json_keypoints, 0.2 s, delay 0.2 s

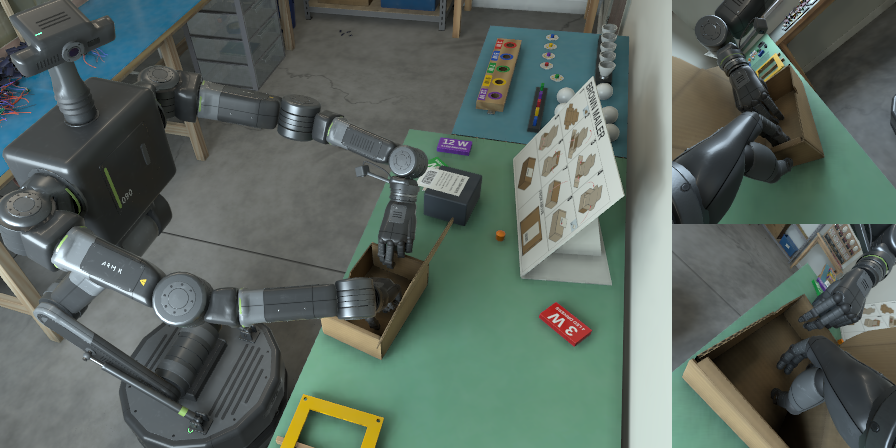R 628 -23 819, 13 2 -99, -7 100 1, 30, tips 15 25 124, 24 69 126, 6 69 126, -10 40 66, -21 40 59. L 612 118 847, 1 -10 -99, -4 99 -10, 6, tips 12 -36 124, 24 -55 126, 7 -59 126, -10 -43 56, -22 -42 51. Base. Camera 873 -703 1825, -30 64 -70, 94 34 -9
{"right": {"points": [611.7, -25.8, 937.7, 629.3, -48.1, 818.5, 625.9, 1.4, 819.1], "thumb": [14.7, 24.5, 124.2], "index": [23.7, 69.0, 125.5], "middle": [6.2, 69.3, 125.6], "ring": [-10.0, 40.3, 66.2], "little": [-21.0, 39.6, 59.2]}, "left": {"points": [610.9, 130.7, 966.3, 611.6, 131.4, 845.6, 612.6, 105.4, 848.3], "thumb": [12.3, -36.1, 124.0], "index": [24.3, -55.5, 125.6], "middle": [6.7, -59.2, 125.5], "ring": [-9.8, -43.3, 56.2], "little": [-21.7, -41.6, 50.8]}, "base": [0.0, 0.0, 0.000]}

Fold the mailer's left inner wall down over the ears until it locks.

{"right": {"points": [612.9, -28.9, 926.7, 630.6, -52.8, 808.0, 627.8, -5.7, 807.5], "thumb": [15.4, 23.7, 125.0], "index": [22.6, 64.4, 125.2], "middle": [6.2, 69.3, 125.7], "ring": [-10.1, 40.3, 66.3], "little": [-20.8, 39.6, 59.1]}, "left": {"points": [612.3, 130.6, 965.0, 612.5, 136.2, 843.8, 614.0, 100.4, 847.5], "thumb": [13.2, -30.1, 123.9], "index": [24.2, -62.5, 125.3], "middle": [7.4, -65.3, 125.5], "ring": [-9.8, -42.3, 57.2], "little": [-21.7, -41.6, 51.8]}, "base": [0.0, 0.1, 0.000]}
